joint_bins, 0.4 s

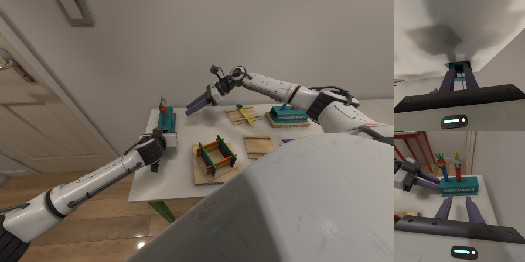R joints 45 66 -47 84 -61 56 -51, 560 -300 88, 41 69 -60, 78 -60 -15, 42. L joints 63 3 -91 86 14 -58 70, 555 -162 19, 69 -41 -59, 51 86 0, 26. Torso joints 280. Base. Head -35 48. Camera 133 -45 487, 55 -39 -74, -58 -82 0

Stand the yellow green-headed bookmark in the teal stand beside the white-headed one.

141 156 122 131 118 161 180 84 128 128 128 128 128 128 128 52 128 128 128 128 128 128
